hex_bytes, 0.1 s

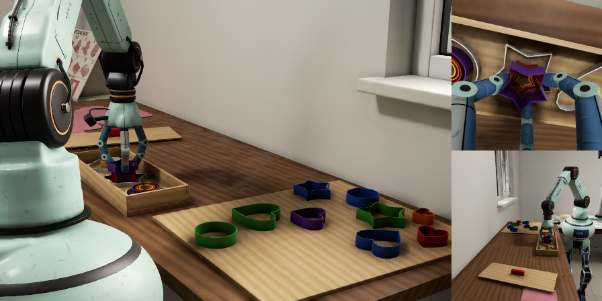R -242 424 1451, -2 100 -1, -21 1 98, 50, tips 0 -35 147, 28 16 146, -27 16 146. Base. Camera 1325, 0 26 97, 100 0 0

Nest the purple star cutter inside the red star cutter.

8037FC825800800800C1E800800800800800800800800800800800800
